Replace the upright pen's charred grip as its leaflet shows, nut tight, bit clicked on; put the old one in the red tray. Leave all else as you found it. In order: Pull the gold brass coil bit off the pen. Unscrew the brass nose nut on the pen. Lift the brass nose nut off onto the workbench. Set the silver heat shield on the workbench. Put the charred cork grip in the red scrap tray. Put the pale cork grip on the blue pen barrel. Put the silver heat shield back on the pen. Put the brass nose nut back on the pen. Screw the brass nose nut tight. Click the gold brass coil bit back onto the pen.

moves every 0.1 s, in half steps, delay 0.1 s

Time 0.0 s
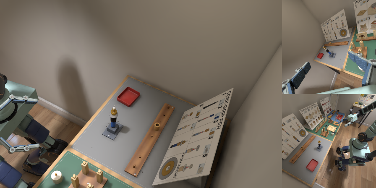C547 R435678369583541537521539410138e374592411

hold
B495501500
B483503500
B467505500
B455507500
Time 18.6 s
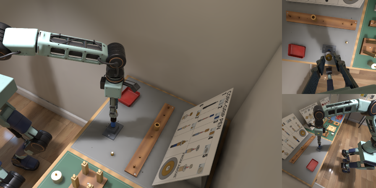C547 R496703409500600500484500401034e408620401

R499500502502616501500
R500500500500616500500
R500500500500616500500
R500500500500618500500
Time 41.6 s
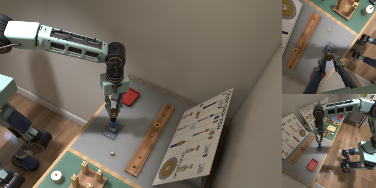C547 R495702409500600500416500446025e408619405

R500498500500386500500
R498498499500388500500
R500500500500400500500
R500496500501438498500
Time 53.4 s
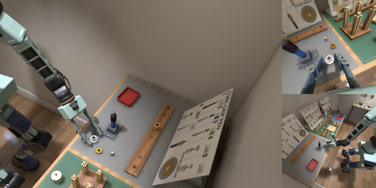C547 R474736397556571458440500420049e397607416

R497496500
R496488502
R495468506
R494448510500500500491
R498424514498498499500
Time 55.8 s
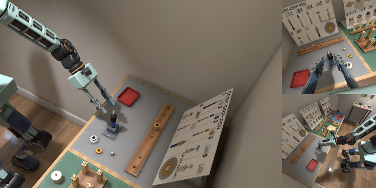C547 R487705415563568463449500414037e380598423

R522522487
R526526485
R523524485
R516518490
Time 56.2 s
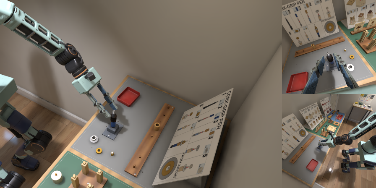C547 R492710412563568463449500414037e387601422

R510510495
hold
hold
R500500500500500500482
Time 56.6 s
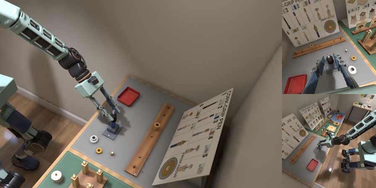C547 R494712411563568463449500414037e388602422

R500500500
hold
hold
hold
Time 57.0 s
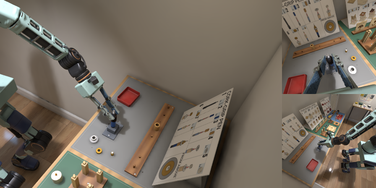C547 R494712411563568463449500414025e388602422

hold
R500500500500500500494
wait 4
R500496500
R500488500
R500472500
R500456500
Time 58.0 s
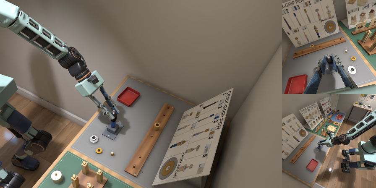C547 R494709411563568463449500414025e386601422

R499444502
R500438500
R500442500
R500450500
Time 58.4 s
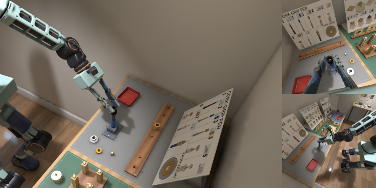C547 R494696411563568463449500414025e379598422

R500466500
R500484500
R500494500
hold
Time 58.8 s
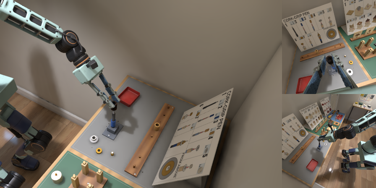C547 R494691411563568463449500414025e376597422

R500500500
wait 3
R502500504500498500500
R505502512
R511504533500496500500
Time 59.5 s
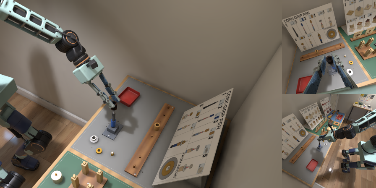C547 R494691411564568463450500414025e376597422

R518508555500492500500
R524512576498488499500
R528516590500484500500
R530522597500484500500e542518510
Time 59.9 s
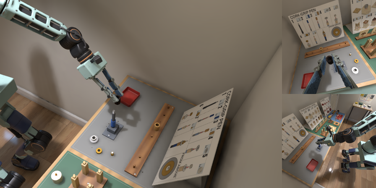C547 R498693425566568467456500410025e382599425

R531528595501484498500
R531540593501484498500
R528552587501484498500
R522568572501486498500
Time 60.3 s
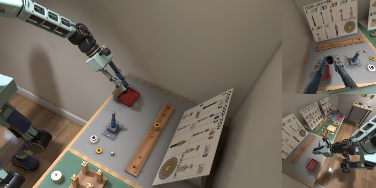C547 R504699443569568474465500406025e390603427

R519578558500488500500
R515580547500488500500
R511574536500488500500
R506558521501492498500
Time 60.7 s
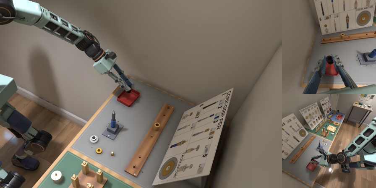C547 R508715457571568480474499403025e402611433

R504542511501496498500
R502530504
R502528501
R500524500
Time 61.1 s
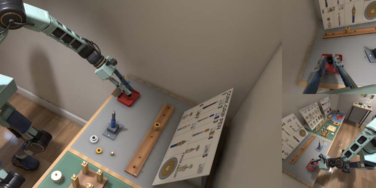C547 R509726460572567483478500403025e408617435

R498522499
R498518499
R500510500
R500504500
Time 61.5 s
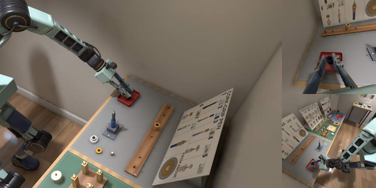C547 R509731460572567483478500403025e410619436

R500502500
hold
hold
R500502500502500501512
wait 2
